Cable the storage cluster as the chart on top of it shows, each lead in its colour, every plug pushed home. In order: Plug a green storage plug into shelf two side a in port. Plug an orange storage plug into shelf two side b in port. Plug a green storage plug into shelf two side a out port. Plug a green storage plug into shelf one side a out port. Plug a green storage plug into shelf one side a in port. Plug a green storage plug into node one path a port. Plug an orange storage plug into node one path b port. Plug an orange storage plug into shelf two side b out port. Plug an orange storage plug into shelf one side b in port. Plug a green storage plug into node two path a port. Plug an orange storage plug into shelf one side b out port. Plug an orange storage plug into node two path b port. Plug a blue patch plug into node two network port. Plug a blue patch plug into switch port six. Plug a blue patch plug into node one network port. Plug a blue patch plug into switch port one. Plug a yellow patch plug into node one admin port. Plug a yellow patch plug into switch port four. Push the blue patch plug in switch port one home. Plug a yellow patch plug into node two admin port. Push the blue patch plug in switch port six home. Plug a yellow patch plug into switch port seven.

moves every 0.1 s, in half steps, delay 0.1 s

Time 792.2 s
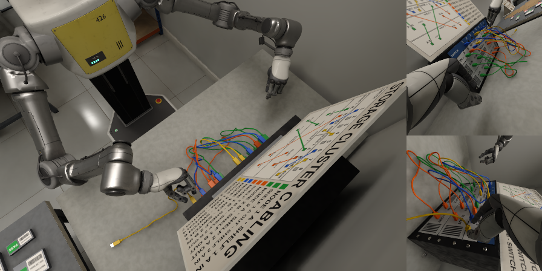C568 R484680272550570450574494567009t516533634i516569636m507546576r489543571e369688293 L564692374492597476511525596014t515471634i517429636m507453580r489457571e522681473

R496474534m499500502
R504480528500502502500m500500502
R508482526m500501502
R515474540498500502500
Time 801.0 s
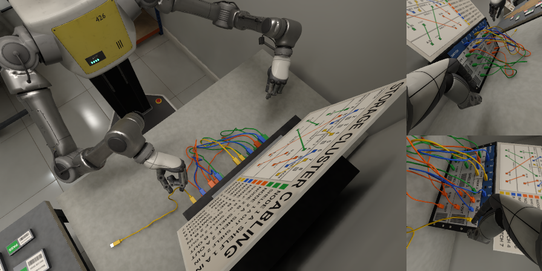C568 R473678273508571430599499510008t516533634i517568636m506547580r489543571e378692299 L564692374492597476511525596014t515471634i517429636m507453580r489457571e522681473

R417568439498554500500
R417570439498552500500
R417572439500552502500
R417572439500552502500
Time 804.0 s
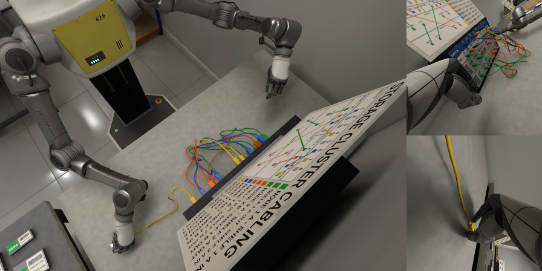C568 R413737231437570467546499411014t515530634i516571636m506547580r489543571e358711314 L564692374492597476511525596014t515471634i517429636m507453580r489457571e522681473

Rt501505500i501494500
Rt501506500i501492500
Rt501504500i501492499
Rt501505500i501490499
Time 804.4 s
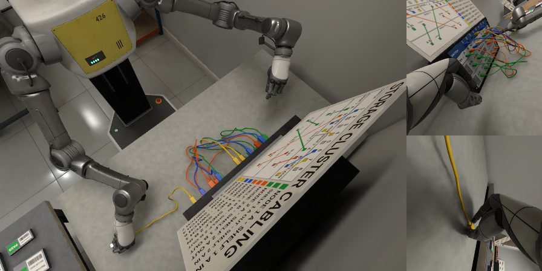C568 R413736231437570467546499411008t516534635i516569637m506547580r489543571e358711314 L564692374492597476511525596014t515471634i517429636m507453580r489457571e522681473

Rt501506500i501489499
hold
Rt501503499i501494499
Rt501513496i502486495m500500499r500500499
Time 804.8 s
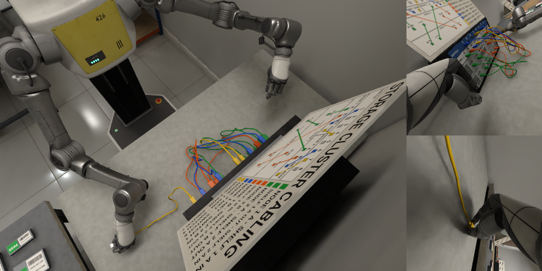C568 R413736232437570467546499411003t516536636i517563637m506547580r489543571e358711314 L564692374492597476511525596014t515471634i517429636m507453580r489457571e522681473

Rt502522491i504477490m501500496r500500497
R496502500t503529488i506470485
R496492502t503528489m500500497r500500497
R496478502t503527489i506469486m500500497r500500497
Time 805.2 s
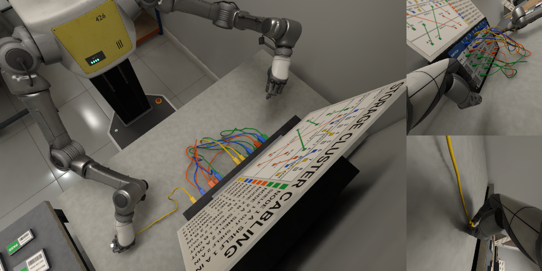C568 R413736231437570467546500411000t517538634i517562636m507547576r489543568e358711313 L564692374492597476511525596014t515471634i517429636m507453580r489457571e522681473

R498470500t502525491i505473489m500500497r500500497
R498472500t501517494i503481493m500500497r500500497
R498482500t501514496i503484495m500500497r500501497
R498492500t501514495m500500497r500501497
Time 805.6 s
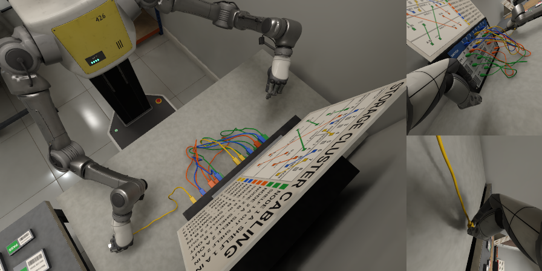C568 R413731232437571467546500411001t516538635i517562636m507548573r489543565e358710313 L564692374492597476511525596014t515471634i517429636m507453580r489457571e522681473

Rt501514495m500500497r500501497
Rt501515495i502484494m500500497r500501498
R498496502t502517495i502482493m500501497
R498478502t502518494i502481492r500501499
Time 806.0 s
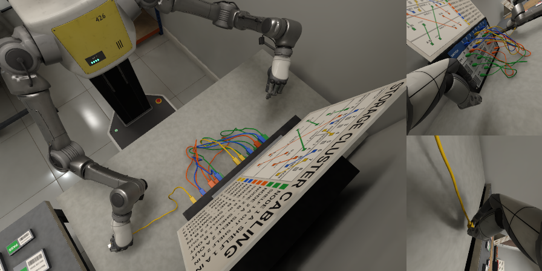C568 R413731232437571467546500411002t516537635i517561636m507548569r489545561e358710312 L564692374492597476511525596014t515471634i517429636m507453580r489457571e522681473

R504458506500496500500t502519494r500501499e500490486
R522448522500482500500t502520494i503482493
R543444539500468500500t502520493
R561436557500456500500t503521493i504480492
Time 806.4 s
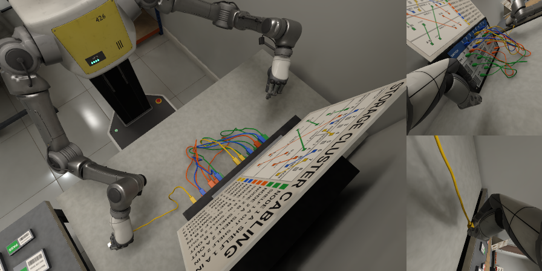C568 R417722235440570461554500416002t516537635i517561636m507549568r489546560e357709311 L564692374492597476511525596014t515471634i517429636m507453580r489457571e522681473

R575430567500446500500t503524491i505476490
R581426571498442500500t503528489i505473488e502488486
R581424571498442500500t504531487i505470485e506482480
R579424571500440498500t505534485i507467483e514478476
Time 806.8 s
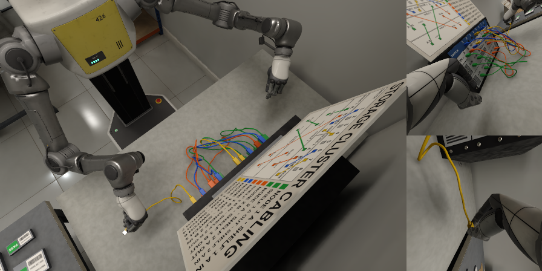C568 R436705250463569438586499448001t516537635i517561636m507549568r489546560e357707308 L564692374492597476511525596014t515471634i517429636m507453580r489457571e522681473

R579424569500440498500t505537483i508464481
R579424569500440498500t505537483
R581424569500440498500t505537483
R581426569500438498500t505536483
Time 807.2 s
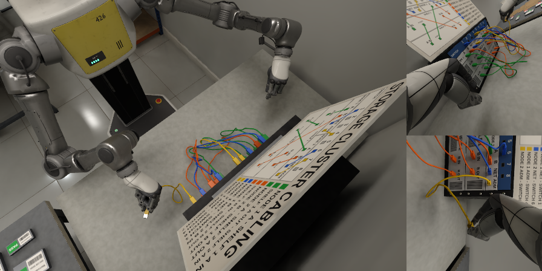C568 R453691263490569428599498485001t516538635i517561636m507549568r489546560e360703304 L564692374492597476511525596014t515471634i517429636m507453580r489457571e522681473

R583430569502438498500t505536483
R587440571502434498500t505536483
R589450571502432498500t505536483
R587460569502434496500t505536483
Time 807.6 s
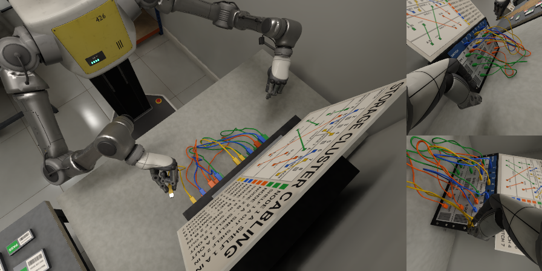C568 R476676280528569433593499537001t516538635i517561636m507549568r489546560e370691295 L564692374492597476511525596014t515471634i517429636m507453580r489457571e522681473

R581470559502440496500t505536483
R570482525502456496500t505536483
R558492493502474498500t505536483
R544500473502488498500t505536483
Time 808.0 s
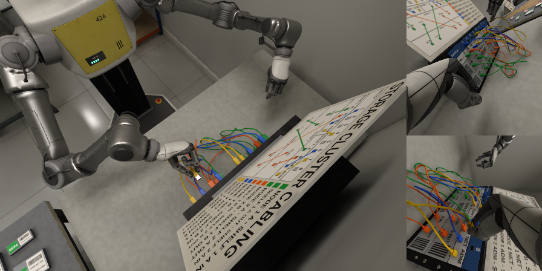C568 R492672287549568446576498565001t516538635i517561636m507549568r489546560e377683291 L564692374492597476511525596014t515471634i517429636m507453580r489457571e522681473

R530502470t505536483
R516500480t505536483
Rt504533485i507467483
Rt503525490i505474488m500500499r499501499
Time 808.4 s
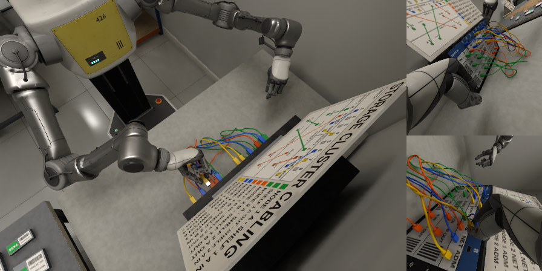C568 R497673283550568447575497566001t516538635i517561636m507549568r489546560e379681291 L564692374492597476511525596014t515471634i517429636m507453580r489457571e522681473

R496500500t502518494i503481493
Rt502518494
Rt502518494
Rt502518494
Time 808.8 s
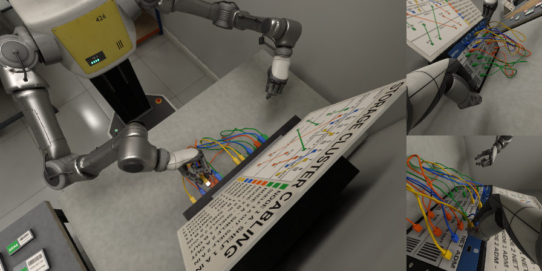C568 R497673283550568447575497566002t516537635i517562636m507549567r488547559e379681291 L564692374492597476511525596014t515471634i517429636m507453580r489457571e522681473

Rt502518494m500500501
Rt502518494
Rt502518494r500500501
Rt502518494
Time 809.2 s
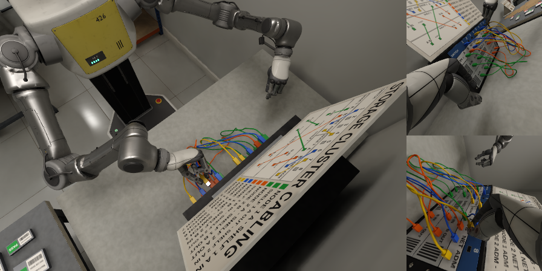C568 R497673283550568447575497566002t516537635i517562636m507549568r488547559e379681291 L564692374492597476511525596014t515471634i517429636m507453580r489457571e522681473

Rt502518494
Rt502518494
Rt502518494
Rt502518494
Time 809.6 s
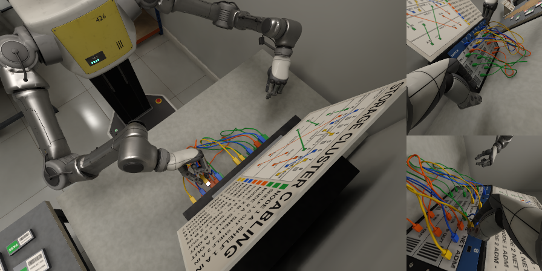C568 R497673283550568447575497566002t516537635i517562636m507549568r488547560e379681291 L564692374492597476511525596014t515471634i517429636m507453580r489457571e522681473

Rt502518494
Rt502518494
Rt502518494
Rt502518494
